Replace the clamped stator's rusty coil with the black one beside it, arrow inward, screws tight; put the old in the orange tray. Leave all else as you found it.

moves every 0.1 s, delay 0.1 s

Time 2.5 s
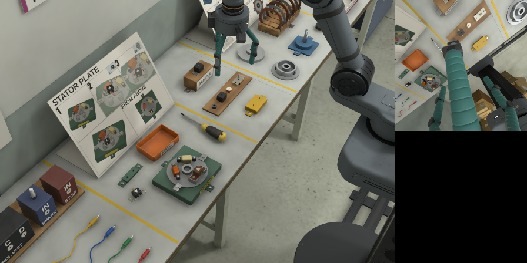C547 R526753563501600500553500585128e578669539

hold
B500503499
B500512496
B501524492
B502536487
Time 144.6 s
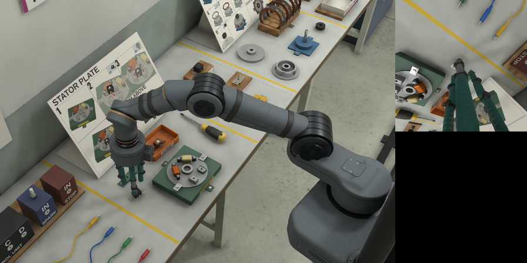C547 R452803481500600500427500431044e505705474

R501503501
R501506500
R502511499
R502516499
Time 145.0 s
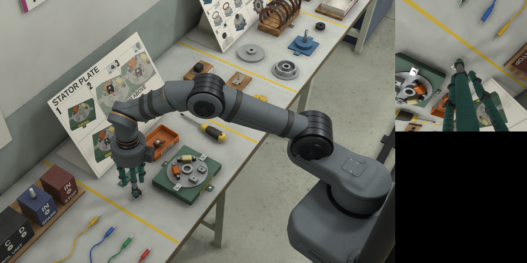C547 R453806481500600500427500431044e505706474

R503518499
R503516500499500500472
R502512500
R501507500
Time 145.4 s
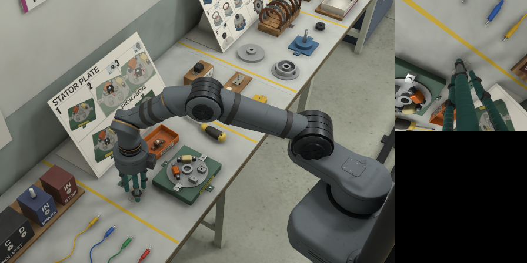C547 R454812480500600499427500431039e504709475

hold
hold
hold
R500493500
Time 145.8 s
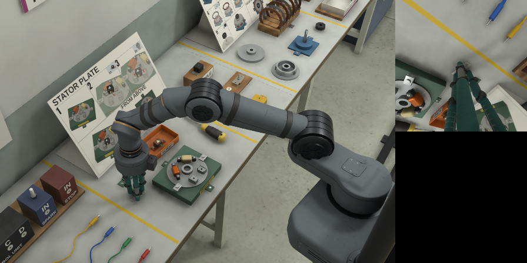C547 R454813480500600499427500431026e504710475

R501484500
R502471501500504500500
R505462502500510500500
R513463503500523500500
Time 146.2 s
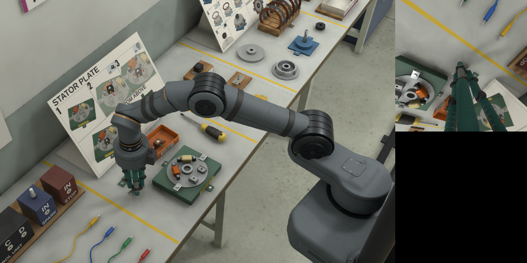C547 R455802481499600500423499437026e508702475

R521470505500535499500e521474505
R526483508499544499500
R528494509499548499500
R528500508499549499500
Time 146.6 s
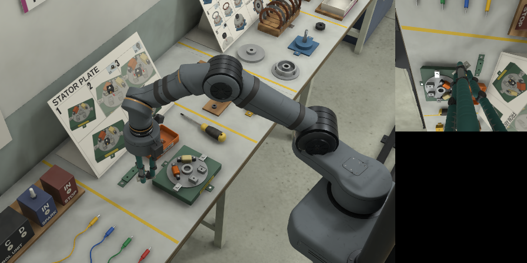C547 R465794484499600500400499493026e517691478

R527500506499549499500
R528499507499549500500
R529499508499550500500
R529500508499550499500
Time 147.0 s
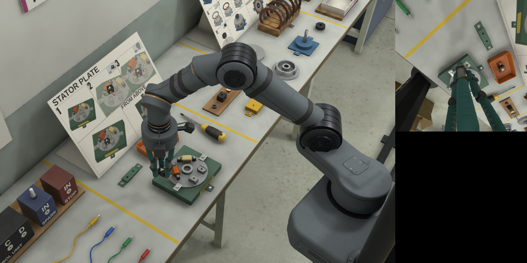C547 R477794487499600500422499562026e525685481

R528500508499549499500
R528500507499549499500
R529500507499549499500
R529500507499549499500
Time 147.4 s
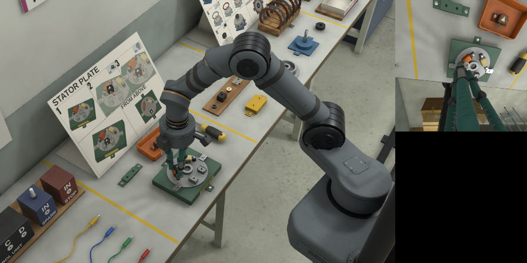C547 R490794490500600500484500599026e532680483

R528500507499548499500
R525500506500544499500
R521501505500538500500
R514509503500524500500
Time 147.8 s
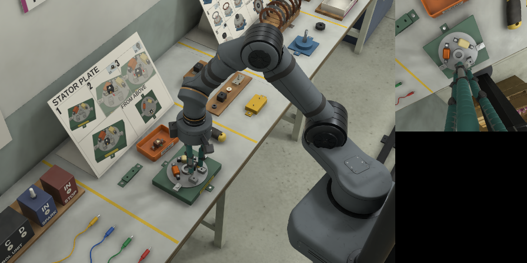C547 R500794493500600500547500588026e538676485

R506517502500511499500e498510505
R501513501e496509503
R500504500500501500500
hold
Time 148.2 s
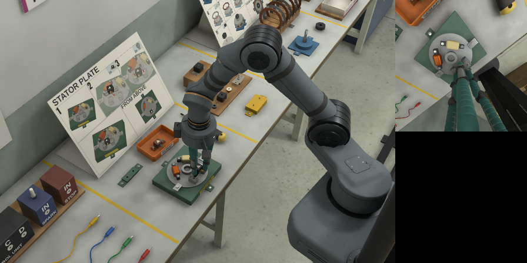C547 R502799494500600500556500583026e537678486

hold
R500501500499500498500
R500501501498500495500
R499502501497499491500
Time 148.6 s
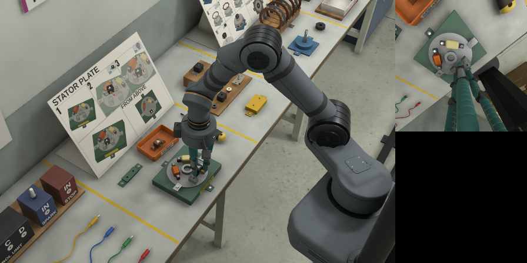C547 R502799494504600499556499583026e536679487

R498503500497499488500
R499504500497500489500
R500505500498500493500
R500505501
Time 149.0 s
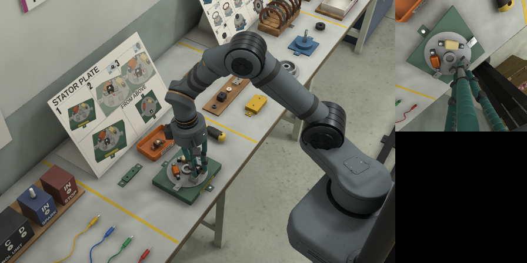C547 R501800494519598494555495583026e527685488

R500504500
R499502498
R498501497
R499502498497500502500
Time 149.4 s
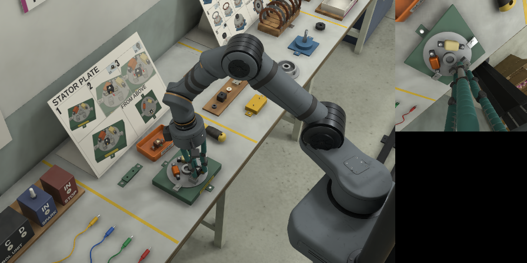C547 R501801493519598494555494583026e526686488

R499502500495500503500
R499502501496500503500
R498502501
R497502501
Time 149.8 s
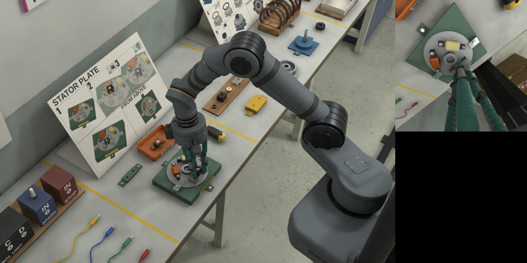C547 R501802494516598490555500584026e528686490

R497502502500500502500
R497502501503500506500
R500503500506500509500
R501503499506500510500
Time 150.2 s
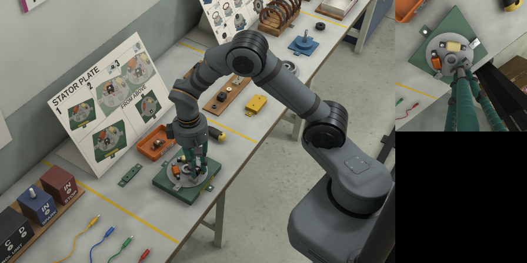C547 R501802494508600495555500584026e531683488

R501503499505500509500
R501503499
R501503499500500501500
hold
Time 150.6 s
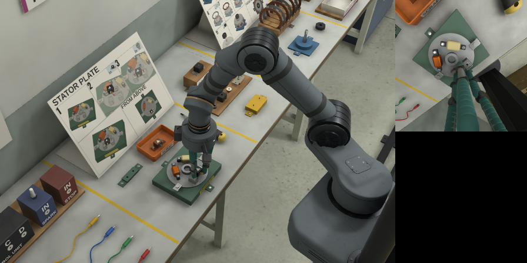C547 R501802494500600500555500584026e535680487

hold
R501501500
R501500500499500500510
hold
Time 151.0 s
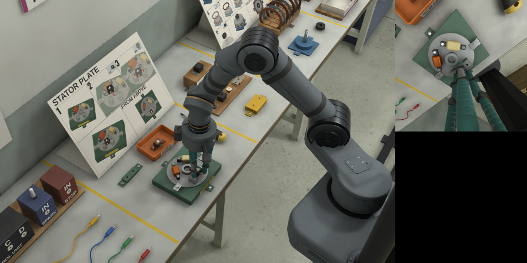C547 R502802494500600500555500584027e535680487

hold
hold
R500498500
R500488500
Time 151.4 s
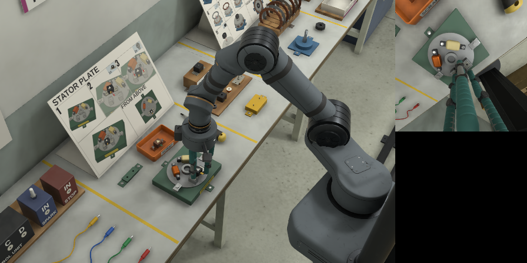C547 R502802494500600499555501584036e535680487

R499479502500501500500
R494483510500507500500
R487492520500515500483
R478498533500525499500
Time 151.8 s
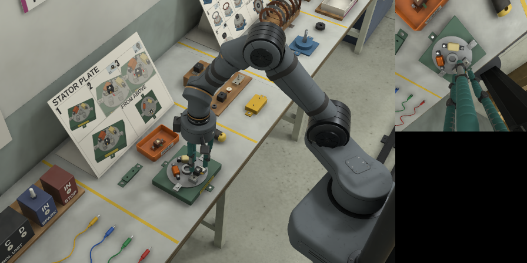C547 R499795498499600499564501577035e538678488

R471500543500532499500
R468501548500536500500
R468501549500537501500
R468501550501537501500
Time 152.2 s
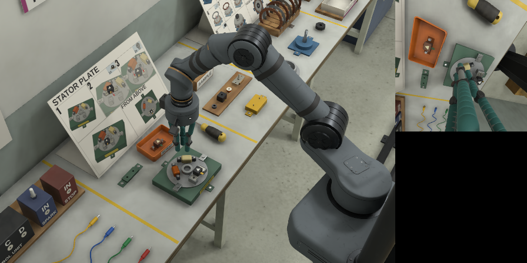C547 R486795517500600499594500535019e529687498

R468504549501537500500
R471516543501533500500
R477527534501526501500
R486528520502515501500
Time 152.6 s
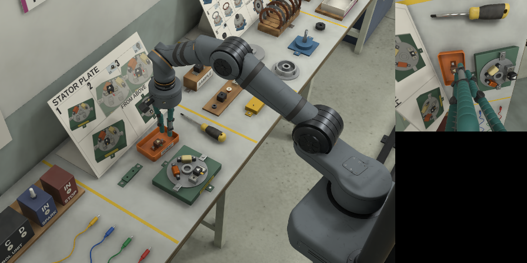C547 R474801535501600498599499488019e520706507

R494522509502506501500
R497512502
hold
hold
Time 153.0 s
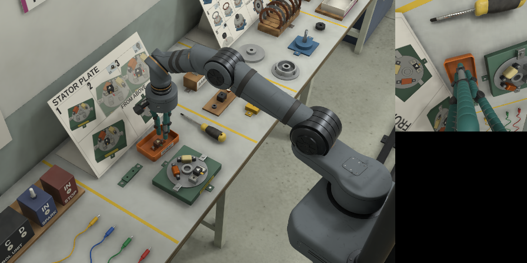C547 R472807537500600499598500482019e518711508

hold
R500502500
R500505500
R499509500
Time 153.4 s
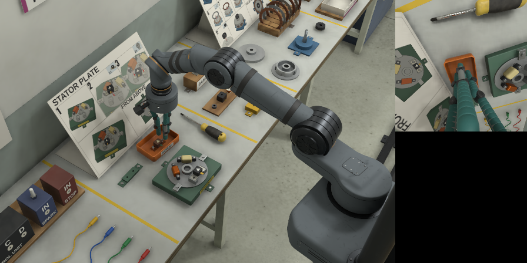C547 R472808537500600500598500482019e518712508

R499511499
R499510499
R499507499
R499504500
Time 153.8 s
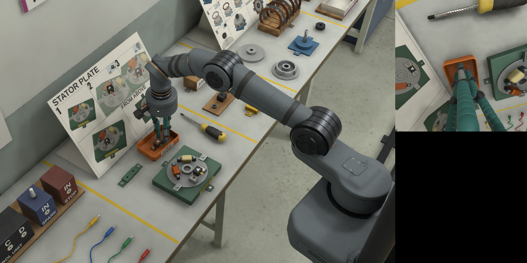C547 R472812537500600500598500483019e517714508

hold
hold
R500500500500499500489
hold
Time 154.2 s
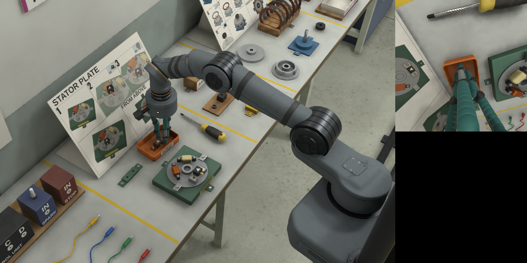C547 R472812537500600500599500483019e517715508

hold
hold
hold
hold
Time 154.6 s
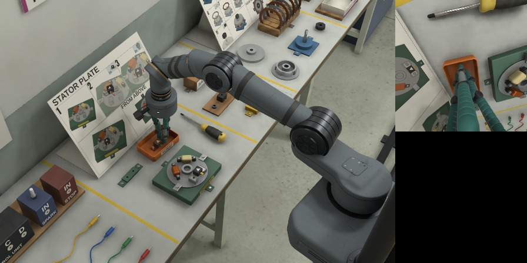C547 R472812537500600500599500483012e517715508

hold
hold
R500491500
R501480500
R503469497
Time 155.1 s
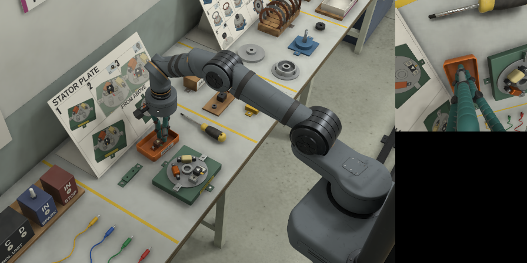C547 R472808537500600500599500483011e518712508

R507464492
R516468482500499500500
R526476471500498499500
R532486464499497499500
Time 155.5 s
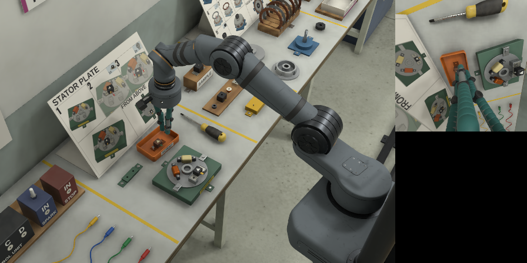C547 R478795530499600501599501485011e524694503

R535494461499497499500e524467484
R535500460499497499500
R536500460499497499500
R535500460499497499500
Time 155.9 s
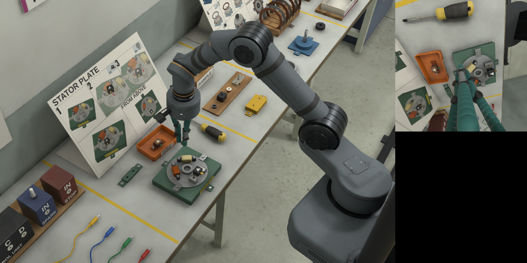C547 R493794513499600501599501490011e534681495

R533501462499497499500
R526503470
R518507480499499499500
R509515490
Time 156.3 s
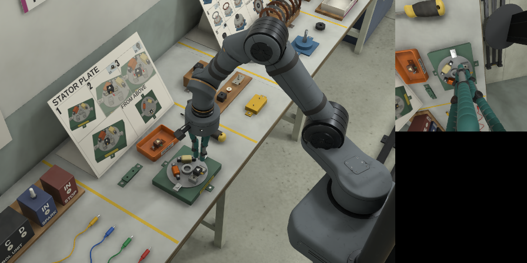C547 R505795500499600501600501493011e540675489

R502520496
R499514499
hold
hold
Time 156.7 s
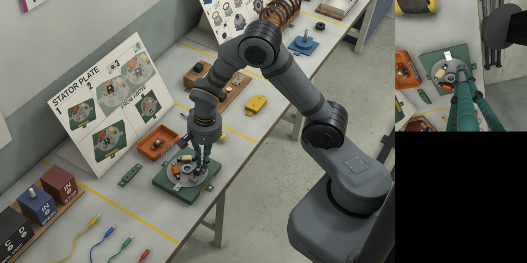C547 R506801499500600500600500493011e537678489

hold
R500502501
R499504501
R499504501
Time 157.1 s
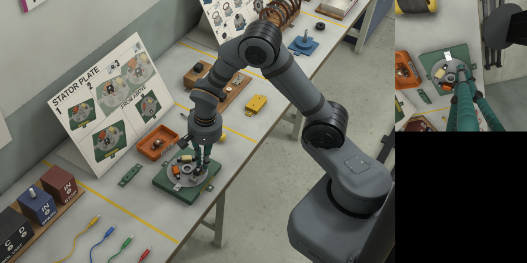C547 R506801500500600500600500493011e536678490

R500504500
R500504500
R500503500
hold
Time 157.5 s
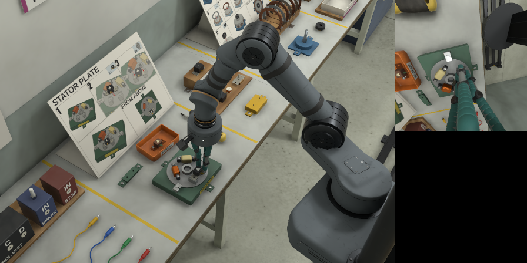C547 R505803499500600500600500493012e535679490

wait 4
R500501501
hold
hold
hold
R500501501500500500510
R500500501500500500506
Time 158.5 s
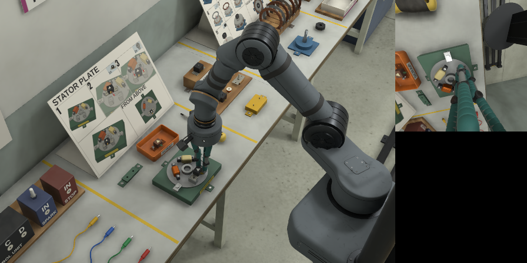C547 R505803499500600500600500493012e535679490

hold
R500500500
R500499500
R500489500
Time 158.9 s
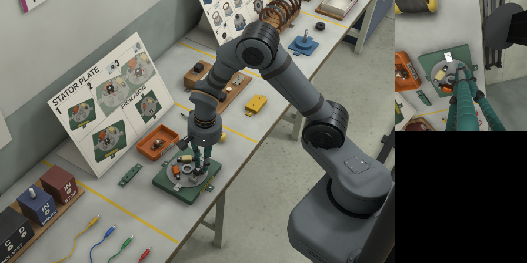C547 R506803500500600500600500493018e535679490

R500480500500499500500
R497481502500492500500
R491487505500482500503
R484494510500469499500
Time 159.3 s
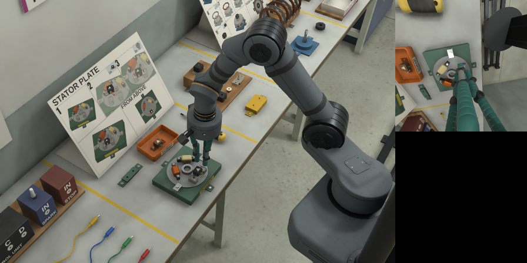C547 R504795501499600500600501506018e539676489

R479499513500458499500
R477501514500452500500
R476500515501451501500
R476500515501451501500
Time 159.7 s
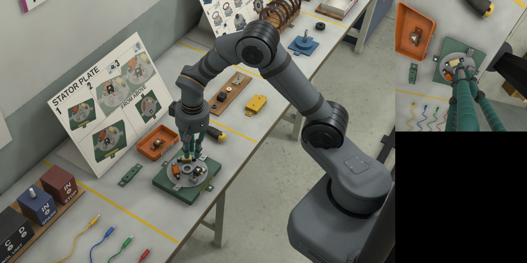C547 R494795507500600500574500567021e534681492

R476500515501450500500
R476500515501450500500
R476500515501451500500
R476500515501451501500
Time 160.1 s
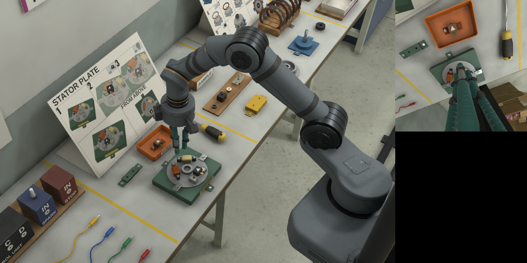C547 R484795513500600500510500600021e528687495

R476501515501450501500
R476501515501450500500
R476500515501451500500
R475501515501451501500
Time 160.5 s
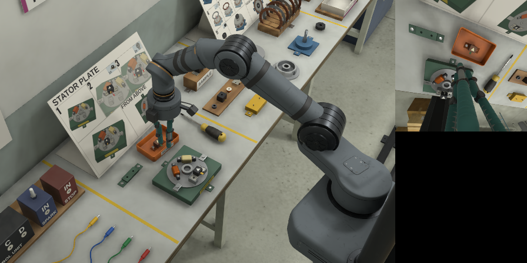C547 R473795519501600500440501580021e522696498

R476505515501451501500
R479516513501455500500
R482527511501462500500
R487527507501476501500
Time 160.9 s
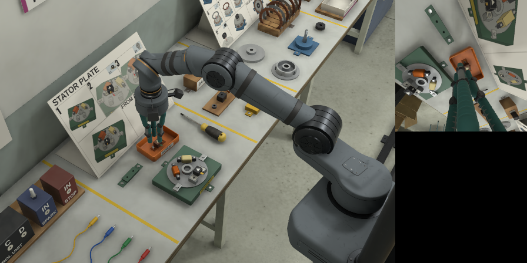C547 R464801525501600499404501527021e514710500

R494520504501489501500
R498510502
hold
R499500501500500501500
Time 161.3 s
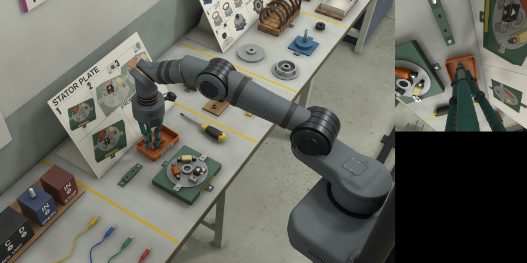C547 R463807526500600500401500517021e513715501

hold
hold
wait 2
R500500499
hold
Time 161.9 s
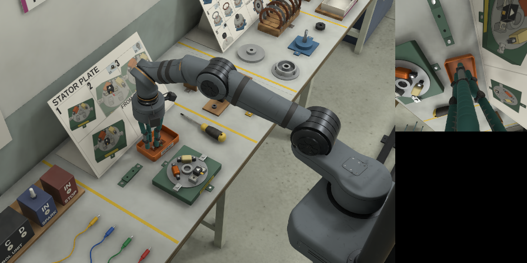C547 R462807526500600500401500517021e513714501

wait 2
R500502500
R499505499
R499509499500501500500
R499511500
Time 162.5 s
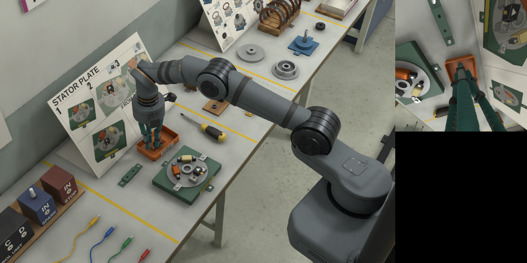C547 R462808525500600500401500517021e512716501

R500510500
R500507500
R500504500
hold
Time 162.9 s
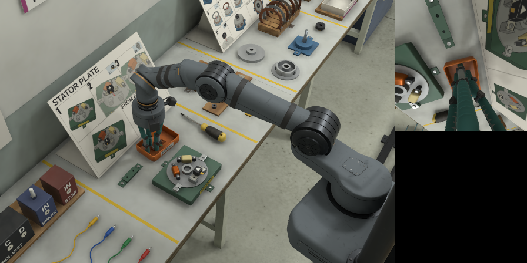C547 R462812525500600500402500518021e512718501

hold
R500500500500500500488
hold
hold
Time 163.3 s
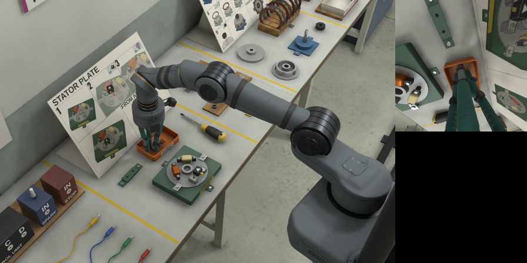C547 R462812525500600500402500518015e512718501

hold
hold
hold
R500500500500500500497
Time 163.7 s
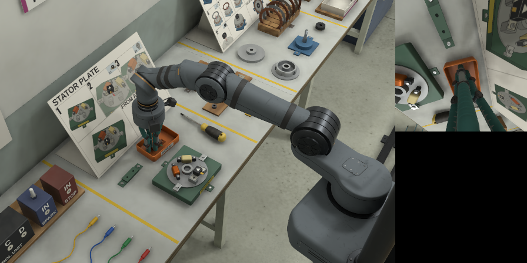C547 R462812525500600500402500518011e512718501

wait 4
R500491500
R500480500
R503469497
R508464491
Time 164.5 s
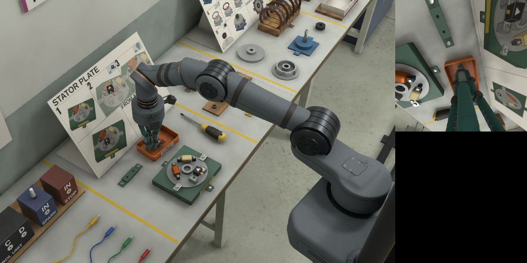C547 R462807525499600500402499518011e513712500

R517467481500499499500
R526475470500498499500
R532486463499497499500e527461485
R535495460499496499500e528468484
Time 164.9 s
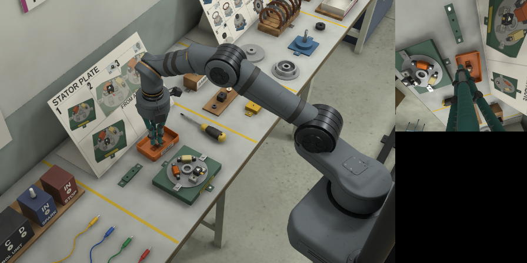C547 R471794516499600501401499516011e523694495

R536500459499496499500e526473483
R536500458499497499500
R536500459499497499500
R534500461499497499500
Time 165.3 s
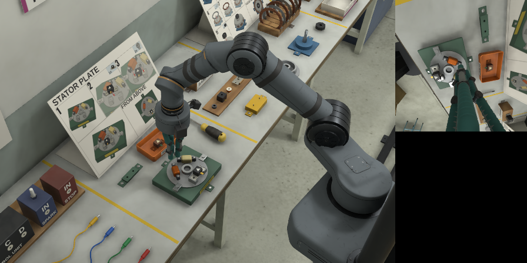C547 R486794498499600501401499510011e534683487

R527503470499498499500
R518506479499499499500
R509514489499499499500
R503520496
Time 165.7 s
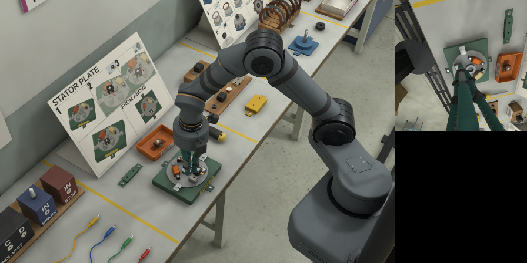C547 R497795487499600500400499507011e537680482

R500515500
hold
R500500500
hold
